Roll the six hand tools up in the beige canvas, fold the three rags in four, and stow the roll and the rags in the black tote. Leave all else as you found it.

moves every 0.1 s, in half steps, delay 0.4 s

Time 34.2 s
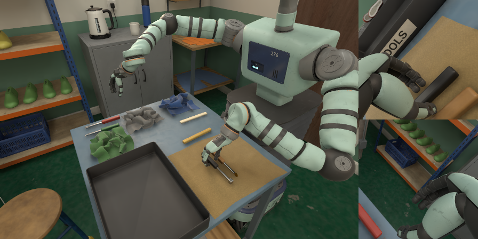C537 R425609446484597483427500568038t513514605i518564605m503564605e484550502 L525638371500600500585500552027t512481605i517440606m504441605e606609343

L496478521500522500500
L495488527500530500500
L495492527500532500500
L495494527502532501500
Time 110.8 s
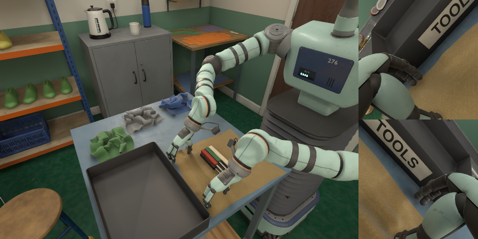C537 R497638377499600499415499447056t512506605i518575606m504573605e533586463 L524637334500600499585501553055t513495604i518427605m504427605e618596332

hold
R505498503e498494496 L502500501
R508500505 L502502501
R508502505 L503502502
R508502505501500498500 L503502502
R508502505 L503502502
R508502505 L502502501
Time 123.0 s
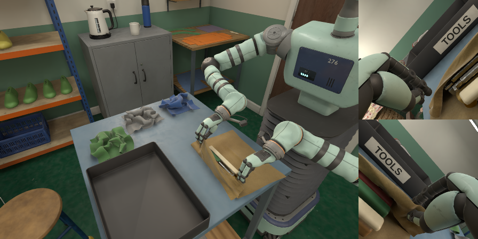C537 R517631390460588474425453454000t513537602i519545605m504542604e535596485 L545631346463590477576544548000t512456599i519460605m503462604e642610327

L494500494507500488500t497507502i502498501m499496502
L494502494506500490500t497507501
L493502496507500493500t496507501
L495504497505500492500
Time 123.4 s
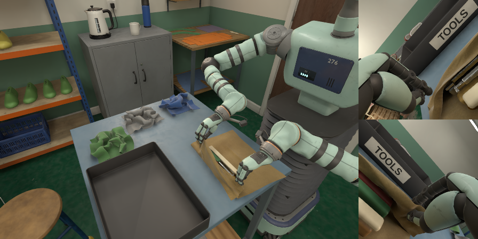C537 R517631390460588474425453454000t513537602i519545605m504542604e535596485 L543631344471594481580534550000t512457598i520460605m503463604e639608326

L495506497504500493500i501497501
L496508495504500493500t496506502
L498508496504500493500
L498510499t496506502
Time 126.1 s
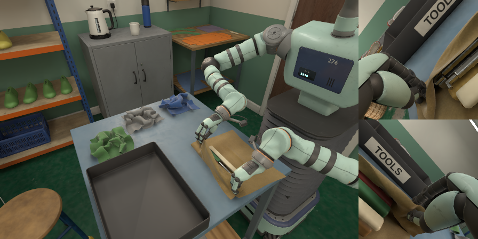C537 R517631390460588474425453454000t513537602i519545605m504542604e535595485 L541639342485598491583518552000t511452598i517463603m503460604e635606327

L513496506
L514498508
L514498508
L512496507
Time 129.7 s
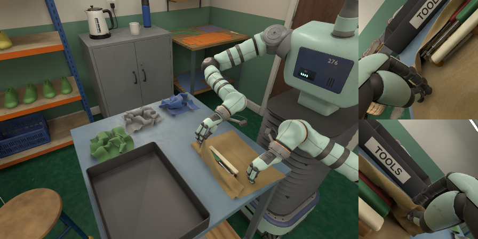C537 R517631390460588474425453454000t513537602i519545605m504542604e535596485 L556639351486599491583517552000t512456601i521458604m503458605e644612327

L471466498514500478500t502502500i497499500m500497500
L463474498516500475500
L460478501516500475500
L461476499516500475500i499501500
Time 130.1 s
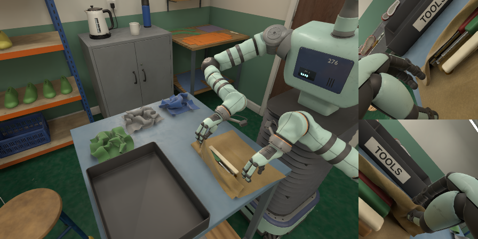C537 R517631390460588475425452454000t513537602i519545605m504542604e535596485 L555631351493600496584508553047t509491605i522429606m503432605e639609327

L461476499516500475500
L461478499516500475500t501499500
L462484500516502475500i499501500
L462494500515500476500
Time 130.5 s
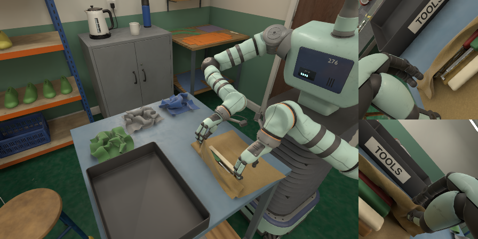C537 R517631390460588475425453454000t513537602i519545605m504542604e535596485 L548625351512599507584486553051t511493605i519428606m503429605e626601329

L464508501514500478500
L468520501513500480500
L474526500511500483500
L481526500508500486500
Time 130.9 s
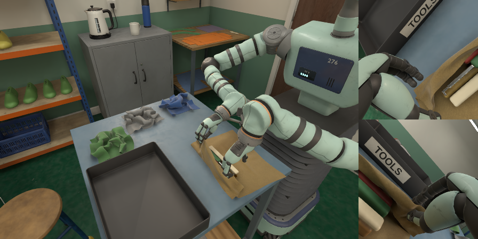C537 R517631390460588475425453454000t513537602i519545605m504542604e535596485 L539621351532593520579462549051t512492605i519429605m503429605e613591334

L487520501505500492500
L494510501502500497500
L500502500
hold
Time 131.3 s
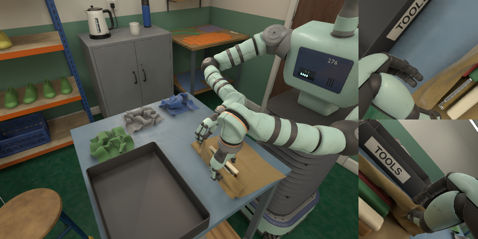C537 R517631390460588475425453454000t513537602i519545605m504542604e535596485 L532625351547583529571444544050t512492605i518430605m503429605e602584345

hold
hold
hold
L506496501
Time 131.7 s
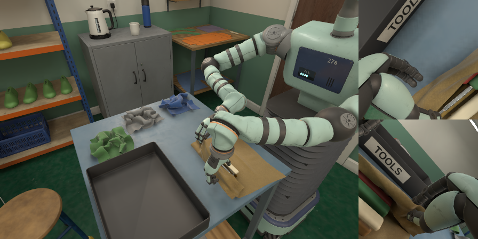C537 R517631390460588474425453454000t513537602i519545605m504542604e535596485 L529628351551580532568440542050t512492605i518430605m503429605e598580351

L509496501
hold
hold
hold
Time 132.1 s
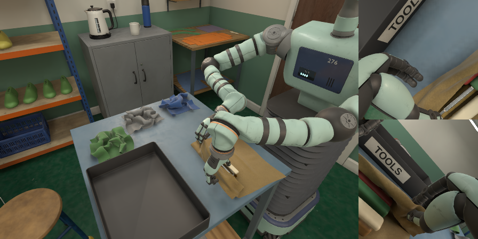C537 R517631390460588474425453454000t513537602i519545605m504542604e535596485 L529628351551580531568440542050t512492605i518430605m503429605e598580351

L505500508
L503502514
L502504515
L503504518
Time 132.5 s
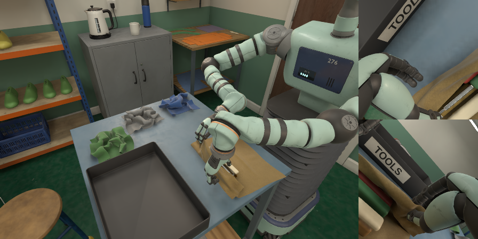C537 R517631390460588474425453454000t513537602i519545605m504542604e535596485 L530628351551580531568440542050t512492605i518430605m503429605e598580350

L504504517
L505502515
L509500513
L513498510
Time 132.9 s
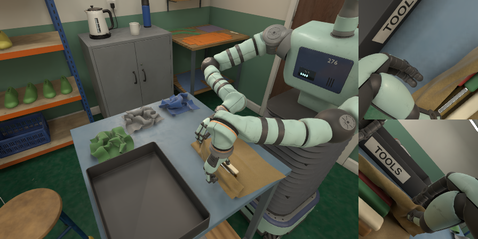C537 R517631390460588474425453454000t513537602i519545605m504542604e535596485 L529630354551580531568440542050t512492605i518430605m503429605e598581351

L514496508
L516496508
L516496508
L517496506
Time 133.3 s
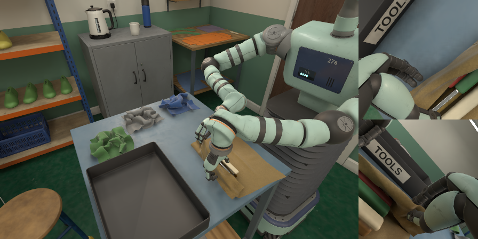C537 R517631390460588474425453454000t513537602i519545605m504542604e535596485 L530631357551580531568440542050t512492605i518430605m503429605e599584352

L515494507
L513494506
L510496504
L506498501
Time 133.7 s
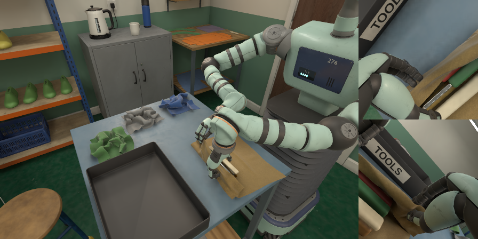C537 R517631390460588474425453454000t513537602i519545605m504542604e535596485 L533631359551580531568440543050t512492605i518430605m503429605e601587349

hold
hold
hold
hold
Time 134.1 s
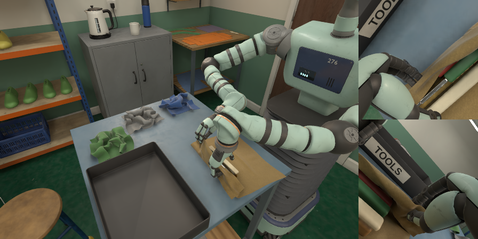C537 R517631390460588474425453454000t513537602i519545605m504542604e535596485 L534631359551580531568440542050t512492605i518430605m503429605e602588348

hold
L502496501
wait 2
L504496500
hold
L504494500
L506490501
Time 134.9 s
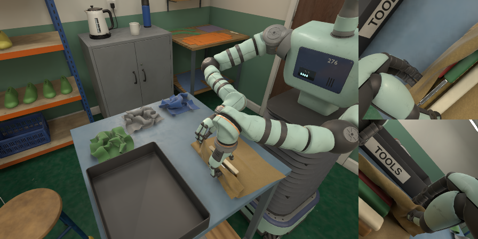C537 R517631390460588474425453454000t513537602i519545605m504542604e535596485 L534631359551580531568440542050t512492605i518430605m503429605e602588348

L506486501
L508486503
L510488504
L510490504
L510490504
L511490505
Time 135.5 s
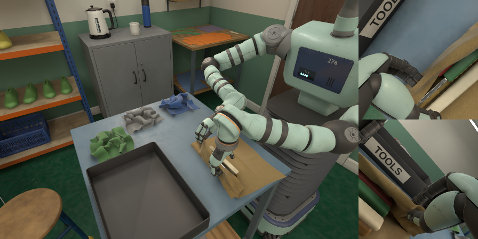C537 R517631390460588474425453454000t513537602i519545605m504542604e535596485 L534629360551580531568440542050t512492605i518430605m503429605e602588348

L508492505
hold
hold
L503498499t501499500i500503500m500503500
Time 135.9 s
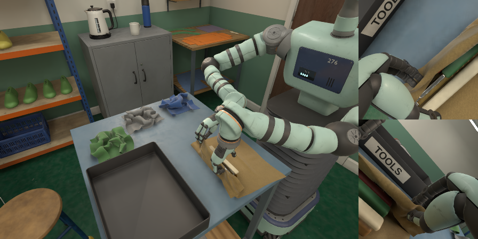C537 R517631390460588474425453454000t513537602i519545605m504542604e535596485 L536628360551580531568440542050t512492605i518430605m503429605e603588346

L501498498t501496500i500505500m500505500
L499500497m500505500
L498500499t500496500i500505500m500505500
L498500499t500496500i500505500m500505500
L501500498t500496500i500505500m500505500
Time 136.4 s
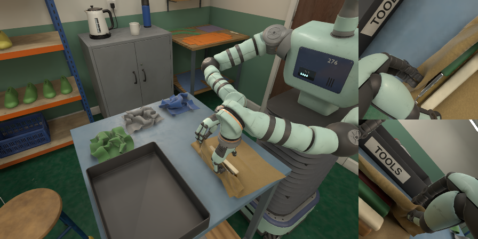C537 R517631390460588474425453454000t513537602i519545605m504542604e535596485 L536627361551580531568440542048t512492605i518431605m503431605e603588346

L501500498t500496500i500506500m500505500
L499500497t500495500i500506500m500506500
L499500497t500495500i500506500m500505500
L499500497t500495500i500506500m500506500
